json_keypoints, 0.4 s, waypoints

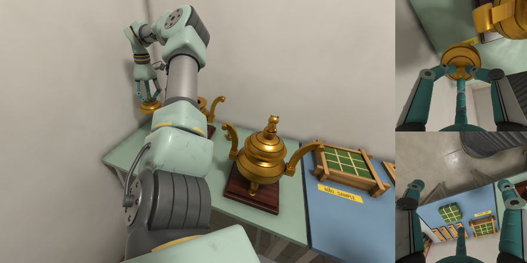R 452 -33 287, 0 0 -100, 0 100 0, 142, tips 0 -82 147, 71 41 147, -71 41 147. L 32 777 208, -1 0 -100, 88 -47 -1, 20, tips 0 17 145, 16 -9 145, -16 -9 145. Base. Head 74 37. Camera 48 87 518, 22 77 -60, 96 -28 0
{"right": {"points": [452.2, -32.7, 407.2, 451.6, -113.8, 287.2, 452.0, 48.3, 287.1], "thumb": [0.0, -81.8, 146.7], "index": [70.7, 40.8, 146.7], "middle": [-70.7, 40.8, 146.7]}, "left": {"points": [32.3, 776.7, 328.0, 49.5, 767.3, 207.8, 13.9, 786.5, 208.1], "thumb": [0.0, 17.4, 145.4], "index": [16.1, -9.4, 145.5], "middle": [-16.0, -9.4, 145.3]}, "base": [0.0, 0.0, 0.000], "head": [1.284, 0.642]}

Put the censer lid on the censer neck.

{"right": {"points": [452.2, -33.2, 407.2, 451.7, -114.2, 287.2, 452.2, 47.9, 287.3]}, "left": {"points": [96.4, 710.9, 420.9, 106.5, 703.7, 300.8, 85.0, 719.3, 301.0], "thumb": [0.0, -6.7, 131.3], "index": [-13.3, 8.0, 123.1], "middle": [13.0, 8.5, 123.3]}, "base": [-0.1, 0.0, 0.000]}
